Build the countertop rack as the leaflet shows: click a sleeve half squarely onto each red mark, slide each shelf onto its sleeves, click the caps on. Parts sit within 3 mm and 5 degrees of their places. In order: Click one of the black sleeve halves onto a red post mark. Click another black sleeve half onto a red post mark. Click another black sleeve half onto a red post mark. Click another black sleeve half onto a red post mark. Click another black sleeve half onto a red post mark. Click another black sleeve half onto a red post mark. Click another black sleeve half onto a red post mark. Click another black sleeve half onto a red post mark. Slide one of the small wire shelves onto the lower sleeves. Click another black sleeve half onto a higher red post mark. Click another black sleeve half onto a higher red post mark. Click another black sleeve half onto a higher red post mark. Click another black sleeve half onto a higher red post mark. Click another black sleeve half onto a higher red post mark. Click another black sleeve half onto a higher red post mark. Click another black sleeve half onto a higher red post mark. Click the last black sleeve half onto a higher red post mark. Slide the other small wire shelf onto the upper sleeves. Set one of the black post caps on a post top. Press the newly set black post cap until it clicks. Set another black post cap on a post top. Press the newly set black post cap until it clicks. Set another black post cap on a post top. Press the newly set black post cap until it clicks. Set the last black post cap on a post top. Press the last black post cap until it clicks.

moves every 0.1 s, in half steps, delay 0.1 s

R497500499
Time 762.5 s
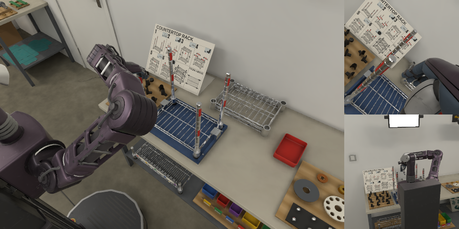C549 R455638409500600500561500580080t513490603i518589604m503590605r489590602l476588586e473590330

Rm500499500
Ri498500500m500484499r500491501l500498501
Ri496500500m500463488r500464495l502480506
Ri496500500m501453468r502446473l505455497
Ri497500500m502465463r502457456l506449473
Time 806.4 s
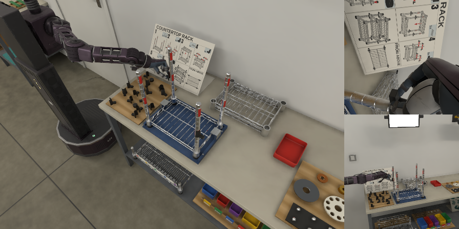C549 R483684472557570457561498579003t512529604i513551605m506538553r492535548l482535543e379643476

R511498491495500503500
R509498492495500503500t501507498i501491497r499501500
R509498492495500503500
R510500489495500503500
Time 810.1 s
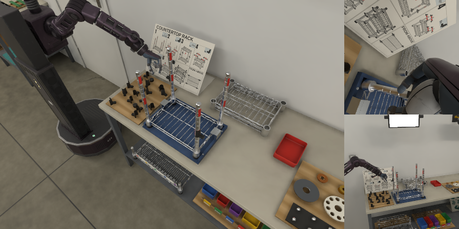C549 R468684480508580441595513530012t513522604i513558605m505536561r491535554l482533550e389606504

R466530522493540500500
R458536523494540499500l501500500
R449542524495540496500
R437548524495540496500
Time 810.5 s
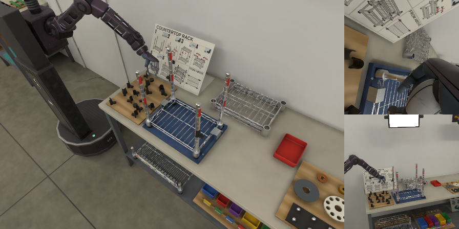C549 R460691485489577437599514500013t513522604i513558605m505537562r491534555l482533550e395605517

R432552520494538494500
R430556517491538494500t500499500
R430560514490538492500
R431562511487536492500e532544513
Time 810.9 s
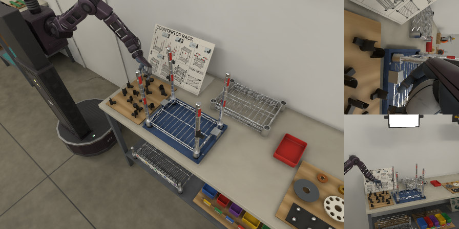C549 R448700488477575438597510476013t512521604i513558605m505537562r491534555l482533550e398608519

R441556508487532492500
R451546505488526493500
R467530505492518495500
R482514502
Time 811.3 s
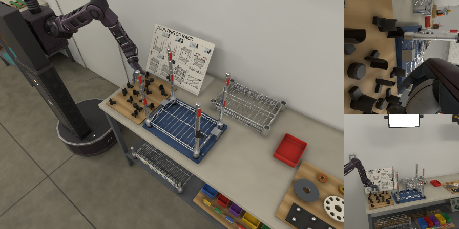C549 R436712490467571438589502455014t512521604i513558605m505537562r491534555l482533550e403616521

hold
hold
hold
R501524502
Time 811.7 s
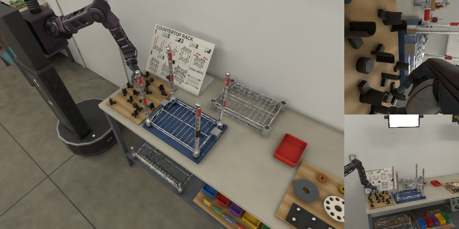C549 R434713490466571438588501452014t512521604i513558605m505537562r491534555l482533550e404618521

R504550502
R503564501
R503554501e514554484
R498540501e510540493
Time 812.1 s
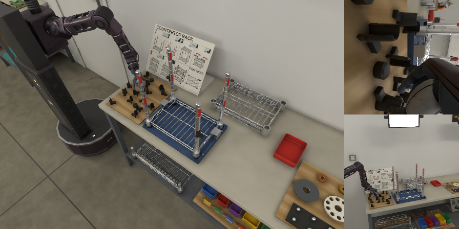C549 R435723490465570438588501452014t512521604i513558605m505537562r491534555l482533550e407626518

R498524501e506526494
R498512501
hold
hold
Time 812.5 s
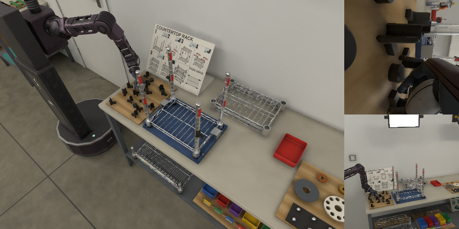C549 R435728490465570438588501452014t512521604i513558605m505537562r491534555l482533550e408632517

hold
Rt500504500i500496500
hold
Rt500504500i500496500
Rt500503500i500496500
Rt500503500i500496500
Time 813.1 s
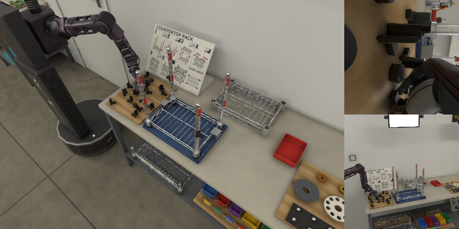C549 R435728490466571438588501452008t513524604i513554605m505537562r491534555l482533550e408632517

Rt500503500i500496500
Rt500503500i500495500
Rt500501499i500498499
Rt501506498i501494497m500500498r500500499l500500499
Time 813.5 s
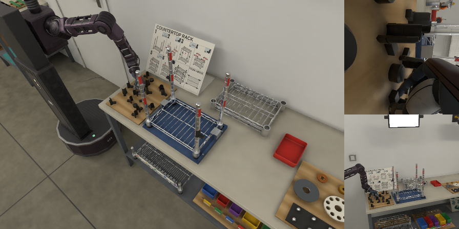C549 R435728490466571438588501452005t513526604i513551606m505537562r491534555l482533550e408632517

Rt501508498i501493497m500500497r500500497l500500498
hold
Rm500500497l501500498
Rr500500498l501501498
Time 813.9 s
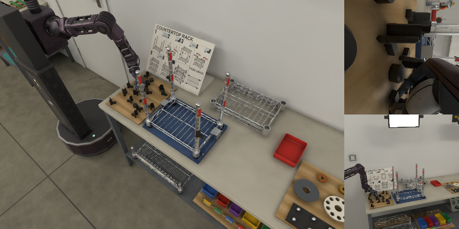C549 R435728490466571438588501452003t513527604i513550605m505537560r491534553l482533548e408632517

Rm500500497r500500498
hold
R498494501m500500497r500500498l500500498
R498468501
R498438501
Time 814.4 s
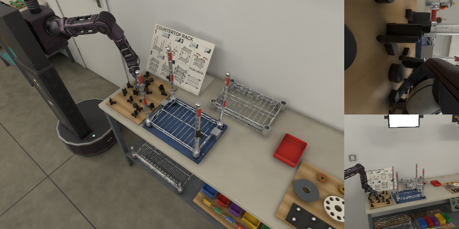C549 R435727490466571438588501452003t513527604i513550605m505537556r492534551l482534546e408632517

R502418499501498502500m500500498r500501498l500501499
R505414492502496503500e473420520
R514416481507490510500
R523420469511482517500
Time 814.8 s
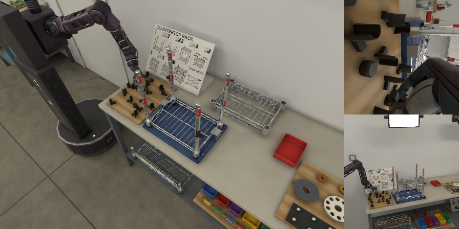C549 R435711489466571439589503454003t513527604i513550605m505537554r492535548l482534544e402614521

R531420456515474519500
R531422449519470519500
R527426447519466514500
R522432445516464511500
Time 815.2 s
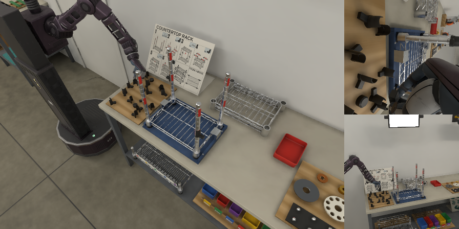C549 R441698481467573440593517469003t513527604i513550605m505537553r492535548l482534544e395605518

R517440446516462506500
R515448445514460503500
R511456447511460498500
R508460450508458495500
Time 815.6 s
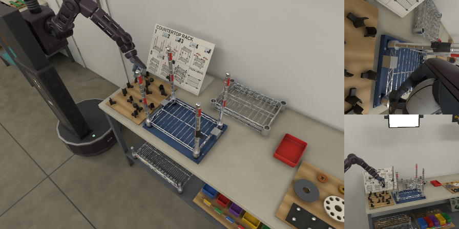C549 R445686470478579442597524496003t513527604i513550605m505537553r492535548l482534544e384599507

R504466455505458492500
R502470456503458491500
R503474457501460490500
R502480458500460488500
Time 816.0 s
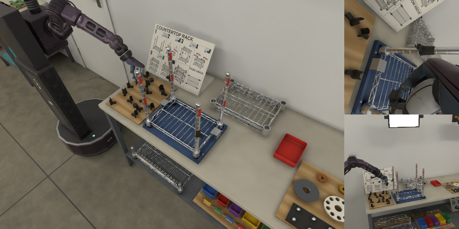C549 R447679460499582443595518524003t513527604i513550605m505537553r492535548l482534544e370603489

R499484458497460485500
R494486458495460484500
R493486457494460483500
R492488455494460483500
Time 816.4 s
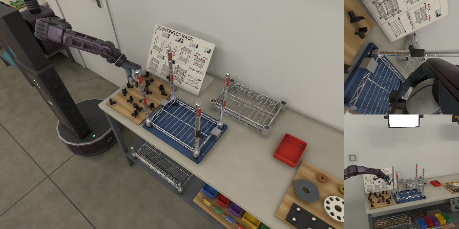C549 R448676451521581445587510549003t513527604i513550605m505537553r492535548l482534544e357617473

R490494454494462483500
R490496454494464483500
R489496462495470484500
R493496471494476487500
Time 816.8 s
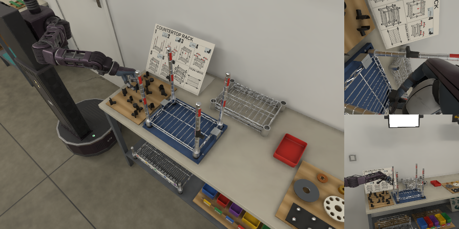C549 R447674442545575451572503570003t513527604i513550605m505537553r492535548l482534544e349638465

R495498484496486493500
R498498497498494497500
hold
hold
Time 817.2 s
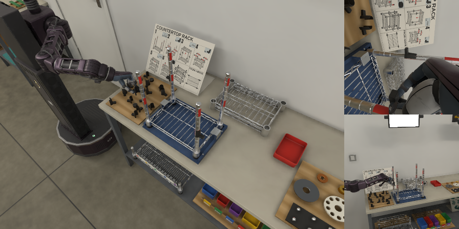C549 R446674437555571455563500577003t513527604i513550605m505537553r492535548l482534544e349646464

hold
hold
hold
R500498504
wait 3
R504526500497500499500
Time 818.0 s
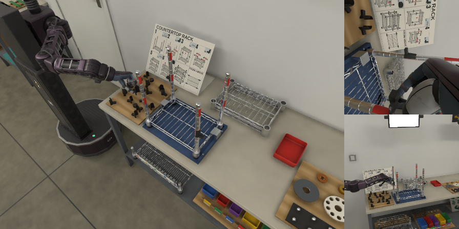C549 R447674438555571455563500577003t513527604i513550605m505537553r492535548l482534544e349646464

R510550493
R520556487496502498500
R522542483496502498500
R520522487496500500500
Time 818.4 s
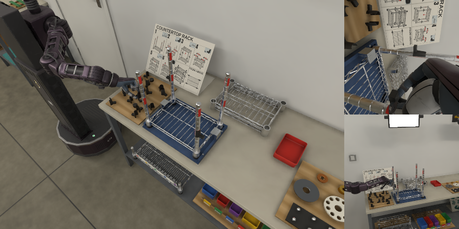C549 R449682435555570454564501577003t513527604i513550605m505537553r492535548l482534544e351651464

R517506489
R513498491497500502500
R511498491495500503500
R510498493493500504500
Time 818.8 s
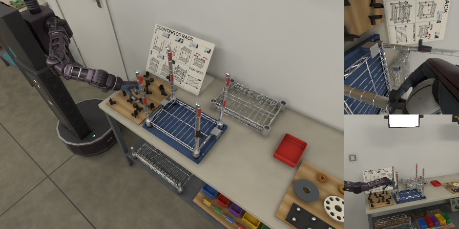C549 R453684432554569452564503577003t513527604i513550605m505537553r492535548l482534544e357653466

R509498492493500504500
R512498492495500503500
R512500490497500502500t498507498r500501499
R514500489
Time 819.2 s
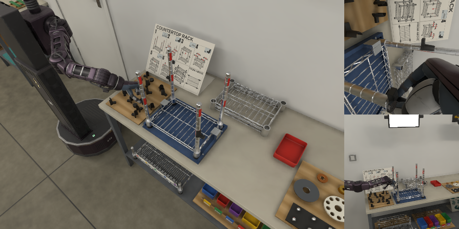C549 R454684431553569451563508578004t516527604i513550605m505537553r492535548l482534544e362652467

R516502487
hold
hold
hold
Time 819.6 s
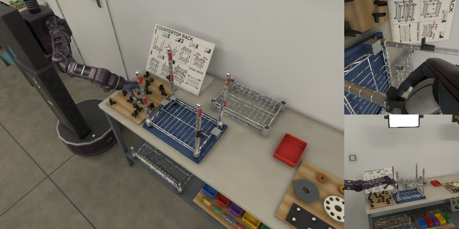C549 R455684431553569451562508578004t517527604i514550605m505537553r492536547l482534544e364652468

R506504494501502497500t496507498
R497504499502502496500t496506498
R493504504506504494500i500494498r500500501e471500492
R490502511507504493500m500500501
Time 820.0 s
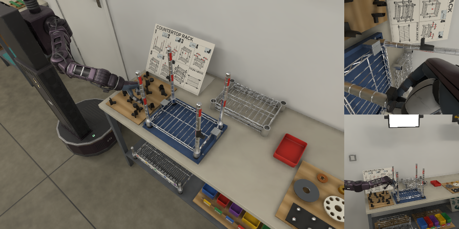C549 R454684431553569452563506578004t516527604i513550605m505537553r492536547l482534544e362653467

R485500514506502494500t499505499
R483500518t501504499i501495499
R486498516i501497499m500500502r500499501l500500501
Rt503505499i500496499
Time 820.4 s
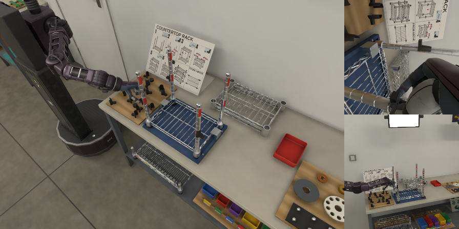C549 R452685433555569453564501577004t512526604i513550605m505537554r492536548l482534544e356653465

Rt503506499
Rt503507498i500495499
hold
R487494513t501503499i500498499
R472486527498498501500t500499500i500500499
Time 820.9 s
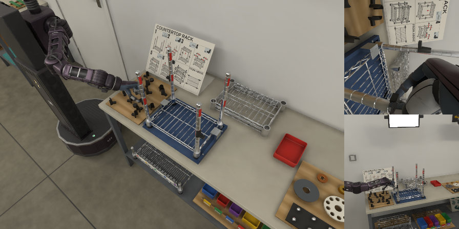C549 R452685433555569453564502577004t513526604i513549605m505537556r492535549l482534545e355653465

R465476537497496502500t500498500i500502500
R473470539492494503500t500495500i500506500
R490472535487488506500i499507501m500500502r500499502l500499502
R502470537479482509500t499497500i499506500r500499504l500499503
